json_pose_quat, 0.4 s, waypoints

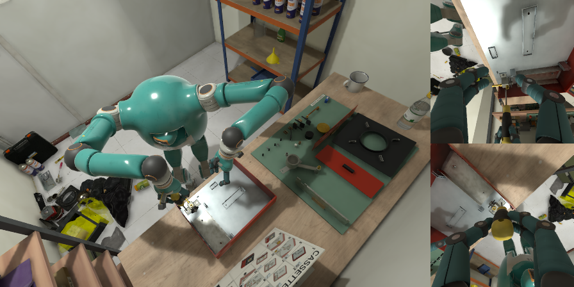R 501 26 196, 3 -2 -100, -21 -98 1, 23, tips 0 -22 145, 12 17 146, -12 19 146. L 428 192 142, 11 -35 -93, 96 27 1, 46, tips 0 32 145, 12 -31 147, -12 -31 146. Base. Camera 820 223 972, -56 -1 -83, 17 98 -13
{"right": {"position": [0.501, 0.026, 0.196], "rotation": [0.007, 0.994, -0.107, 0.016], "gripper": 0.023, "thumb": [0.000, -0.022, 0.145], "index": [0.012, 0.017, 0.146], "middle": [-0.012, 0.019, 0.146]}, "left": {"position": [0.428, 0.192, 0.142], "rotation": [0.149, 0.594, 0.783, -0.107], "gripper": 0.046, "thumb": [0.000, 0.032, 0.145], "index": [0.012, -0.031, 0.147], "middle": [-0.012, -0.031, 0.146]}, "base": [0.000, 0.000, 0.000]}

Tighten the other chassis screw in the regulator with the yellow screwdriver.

{"right": {"position": [0.498, 0.026, 0.195], "rotation": [0.012, 0.927, -0.375, 0.018], "gripper": 0.007, "thumb": [0.000, 0.005, 0.133], "index": [0.012, -0.005, 0.136], "middle": [-0.012, -0.002, 0.138]}, "left": {"gripper": 0.045, "middle": [-0.012, -0.030, 0.146]}}
